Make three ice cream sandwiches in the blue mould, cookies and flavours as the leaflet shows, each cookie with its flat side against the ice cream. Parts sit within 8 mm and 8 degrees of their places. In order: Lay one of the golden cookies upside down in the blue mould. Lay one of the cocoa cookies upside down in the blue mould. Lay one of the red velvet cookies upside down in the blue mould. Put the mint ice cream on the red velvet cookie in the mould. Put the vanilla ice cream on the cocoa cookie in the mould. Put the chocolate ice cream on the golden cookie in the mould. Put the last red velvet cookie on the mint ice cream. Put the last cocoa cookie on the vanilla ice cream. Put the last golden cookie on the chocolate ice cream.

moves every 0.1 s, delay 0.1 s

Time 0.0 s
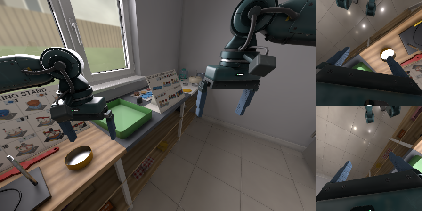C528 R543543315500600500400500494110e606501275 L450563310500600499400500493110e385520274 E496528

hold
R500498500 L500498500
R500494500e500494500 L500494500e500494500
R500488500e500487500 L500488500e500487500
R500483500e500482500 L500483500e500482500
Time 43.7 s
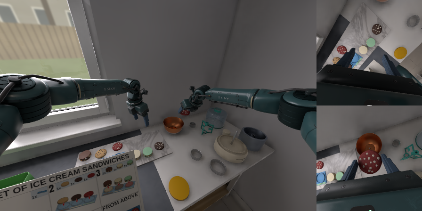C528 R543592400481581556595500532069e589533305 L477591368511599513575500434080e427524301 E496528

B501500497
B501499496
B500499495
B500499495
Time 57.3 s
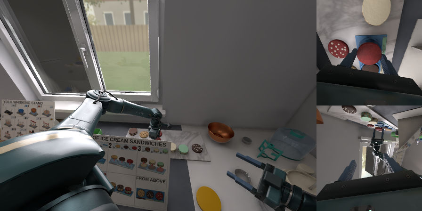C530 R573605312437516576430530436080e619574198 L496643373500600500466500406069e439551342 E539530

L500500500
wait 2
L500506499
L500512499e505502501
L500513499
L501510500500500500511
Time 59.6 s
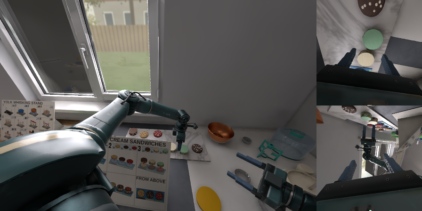C530 R573604312437516576430530436080e619574198 L536641363500600500489500401075e472553343 E539530

L517505496500497499500
L508504498
L502503500
hold
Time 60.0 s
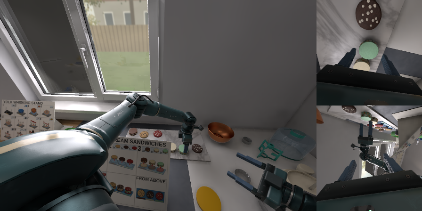C530 R573604312437516576430530436080e619574198 L541643362500600500492500400075e476554342 E539530

hold
L500500500
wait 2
L499508501
L498515502
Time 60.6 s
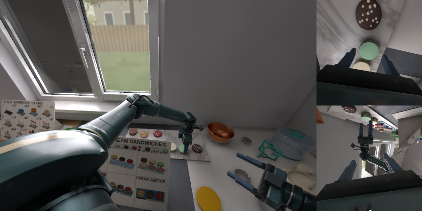C530 R573604312437516576430530436080e619574198 L541644362501600500492500400075e477555342 E539530

L498514501
L500510500
L500505500
hold
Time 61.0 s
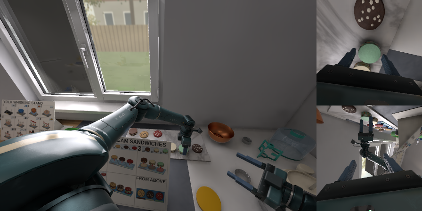C530 R573604312437516576430530436080e619574198 L541649362500600500492500400075e477558341 E539530

hold
L500506500
L500511500500500500497
L500509500
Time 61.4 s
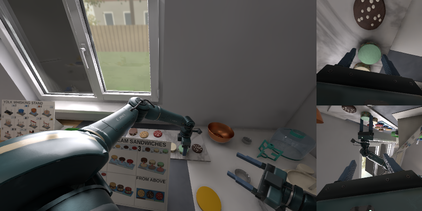C530 R573604312437516576430530436080e619574198 L540651362500600500492500400072e478559341 E539530

L501504501500500500497
hold
L500500500500500500497
hold
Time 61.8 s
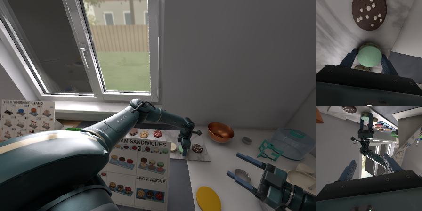C530 R573604312437516576430530436080e619574198 L541652363500600500492500400066e479560340 E539530

L500500500500499500497
hold
L500500500500500500496
hold
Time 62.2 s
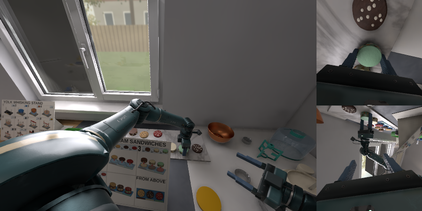C530 R573604312437516576430530436080e619574198 L541652363500600500492500400062e479560340 E539530

hold
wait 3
R499502501 L500495500
R499503501 L499488500
R499502501 L497479500500498500500
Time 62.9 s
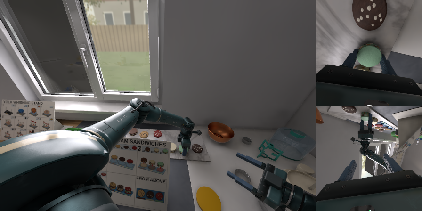C530 R573604312437516576430530436080e619574198 L541651363500600500492500400062e478560341 E539530

L491473502500495500500
L475476506500490500500
L460484510500485500500
L452490512500484500500
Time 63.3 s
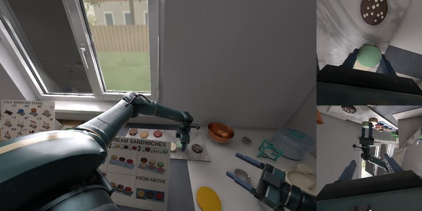C530 R573605312437516576430530436080e619575199 L535641364500600500500500400062e470553343 E539530

L450493512500485500500
L450496512499486501500e460492499
L451499512499487501500e464494497
L457501510500487500500e466496495
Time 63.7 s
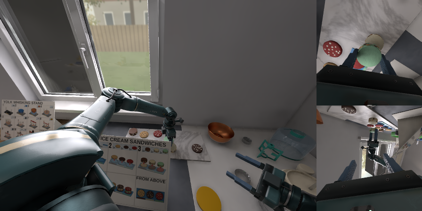C530 R573605312437516576430530436080e619574199 L511638370500600500526500403062e447548344 E539530

L464503509500487500500
L476504506500490500500
L485505503500494501500
L493504502
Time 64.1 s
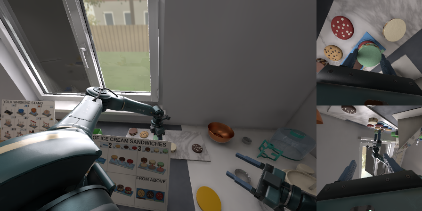C530 R573605312437516576430530436080e619574199 L498639373500600500541500409062e439548342 E539530

hold
L500501500
hold
hold
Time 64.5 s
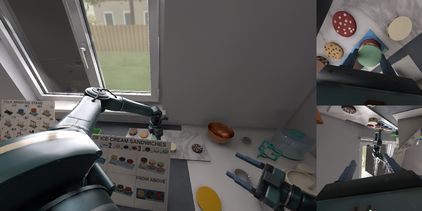C530 R573605312437516576430530436080e619574199 L496640373500600500543500410062e439548342 E539530

hold
L500508499
L499516498
L499517498
L500513499500500499512
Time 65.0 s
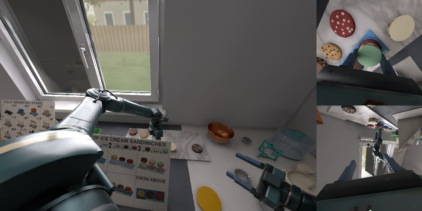C530 R573605312437516576430530436080e619574199 L496644373500600500543500410062e439550342 E539530

L500508500
L500503500
L501501500
hold
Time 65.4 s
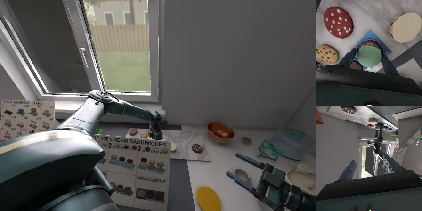C530 R573605312437516576430530436080e619574199 L496648373500600500543500410074e440552342 E539530

L500500500
hold
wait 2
R501499499 L500494500
L501488500500499500500
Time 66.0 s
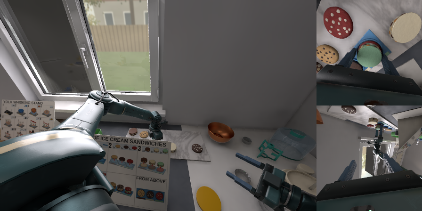C530 R573605312437516576430530436080e619574199 L496648373500600500543500410074e440552342 E539530

L506480498500497500500
R500499500 L515475496500494500500
L532483492500491500500
L547495489500488500500e537497507
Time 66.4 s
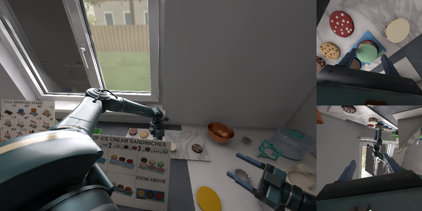C530 R573604312437516576430530436080e619574198 L499640372500600500547500412074e440549342 E539530

L547504488499488501500
L539508491500490500500
L526510494500492500500
L514509496500495500500
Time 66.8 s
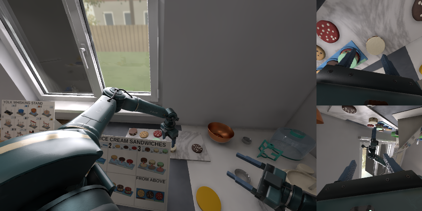C530 R573605312437516576430530436080e619574198 L519641367500600500562500422074e458550345 E539530

L506506498
L502503500
L500501500
L500501500
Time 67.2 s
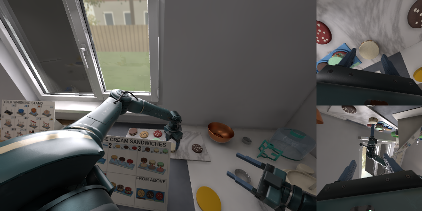C530 R573604312437516576430530436080e619574198 L522643366500600500565500424074e460551344 E539530

hold
hold
hold
L500506501
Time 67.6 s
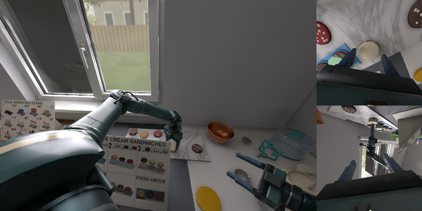C530 R573604312437516576430530436080e619574198 L522643366500600500565500424074e460552344 E539530

L500512502
L500512501
L500509500
hold
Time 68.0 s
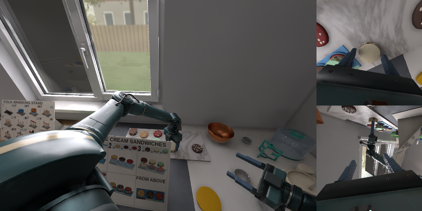C530 R573605312437516576430530436080e619574198 L522648367500600500565500424074e461554344 E539530

L500501500
hold
hold
L500506500
L500511500500500500497
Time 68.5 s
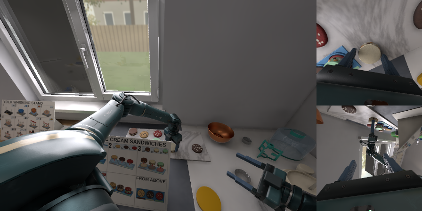C530 R573604312437516576430530436080e619574198 L522648367500600500565500424074e462554344 E539530

L500509500
L500504500500500500497
L500501500
L500500500500500500497
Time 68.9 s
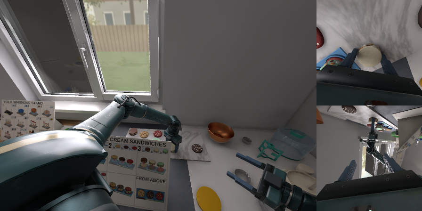C530 R573604312437516576430530436080e619574198 L522652367500600500564500424068e463556344 E539530

hold
L500500500500499500497
hold
L500500500500500500497
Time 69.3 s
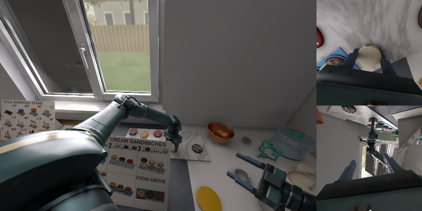C530 R573604312437516576430530436080e619574198 L522652367500600500565500424063e463556344 E539530

L500499500
L500494500
R500501501 L499487500
L497477501500498499500
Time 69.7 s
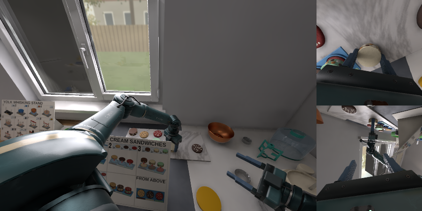C530 R573605312437516576430530436080e619574198 L522650367500600500565500424062e462556344 E539530

L492470502500494500500
L476471504500485500500
L459478507500477500500
L447486510500475500500e454487495
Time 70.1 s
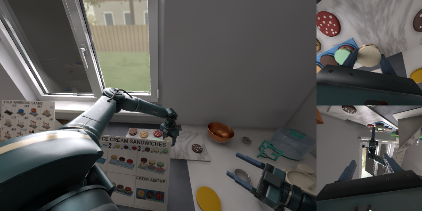C530 R573605312437516576430530436080e619574199 L511637369500600501580500440062e449548344 E539530

L443492510499477500500e454491491
L443497510499478500500e455497488
L444502510500478500500e459500486
L452506508500479500500e469501488
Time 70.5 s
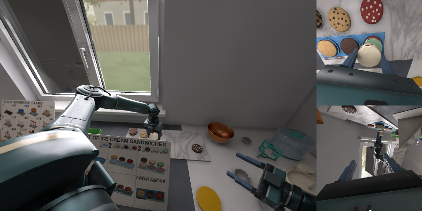C530 R573605312437516576430530436080e619574199 L490635373500600500594500467062e433546341 E539530

L463508507500481500500
L476509505500487501500
L487508503500493501500
L495506501500497500500
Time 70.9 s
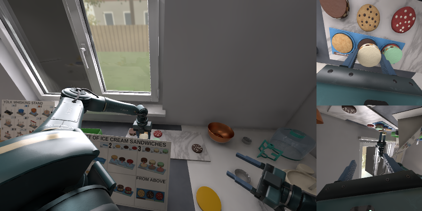C530 R573605312437516576430530436080e619574199 L475639376500600500600500491062e423547336 E539530

L498503500
L499501500
hold
hold
L500508498
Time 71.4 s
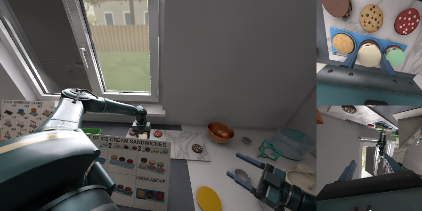C530 R573605312437516576430530436080e619574199 L474640376500600500600500492062e423547336 E539530

L500516497
L500517498
L500513499500500500512
L500508500
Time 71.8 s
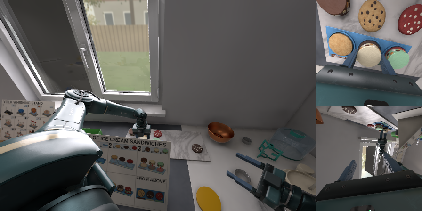C530 R573605312437516576430530436080e619574199 L474645375500600500600500492062e424549337 E539530

hold
L500501500
hold
hold
hold
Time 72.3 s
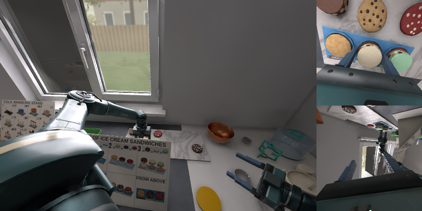C530 R573605312437516576430530436080e619574199 L474648375500600500600500492074e425550337 E539530

R500500499 L500494500
L500488501500499500500
R500500499 L497480504502496500500
L492477509505493501500
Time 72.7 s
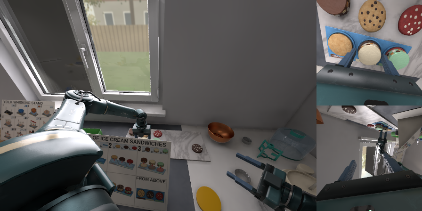C530 R573605312437516576430530436080e619574198 L474643375500600501600500494074e423548336 E539530

L481482523509487502500
L471491536512482502500
R500500500 L465499543513480503500
L464504543512481503500e503500502
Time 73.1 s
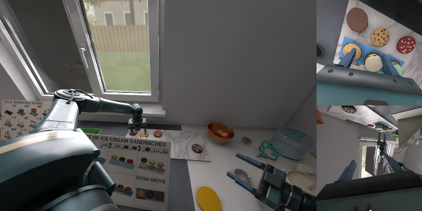C530 R573605312437516576430530436080e619574198 L465638387496599515599502515074e419547334 E539530

L469507537511483502500
L476508530511485502500
L484508520508489502500
L491507511505494501500
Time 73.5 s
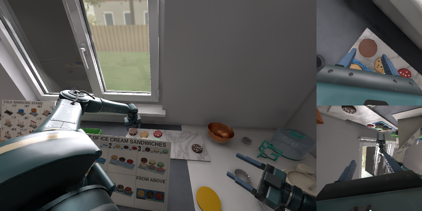C530 R573605312437516576430530436080e619574198 L452641402487595529592501539074e421548335 E539530

L497505505
L499503501501499500500e499505499
hold
L499501500
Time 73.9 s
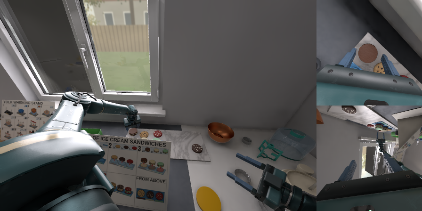C530 R573605312437516576430530436080e619574198 L451643404486594531590500543074e422550336 E539530

hold
hold
hold
L500505500
L500510501
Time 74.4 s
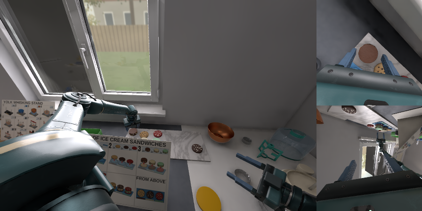C530 R573605312437516576430530436080e619574198 L451643404486594531590500543074e422550335 E539530

L500511501
L499507501
L499504500
hold
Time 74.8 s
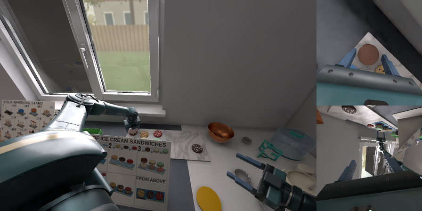C530 R573605312437516576430530436080e619574198 L450647404486594531590500543074e424552336 E539530

L501500500
hold
L500500500
L500506500
L500511500500500500497
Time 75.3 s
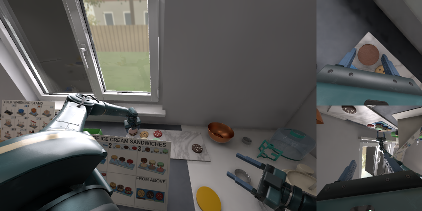C530 R573605312437516576430530436080e619574198 L451647404486594531590500543074e424552336 E539530

L500509500
L500504500500500500497
L500501500500500500497
L500500500500500500497
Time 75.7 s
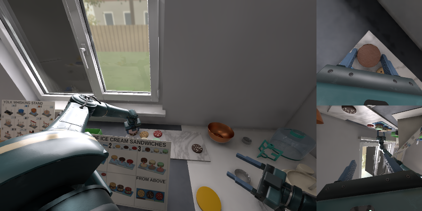C530 R573605312437516576430530436080e619574198 L451651404486594531590500543070e425554337 E539530

L500500500500500500497
L500500500500500500497
L500500500500500500497
L500500500500500500497
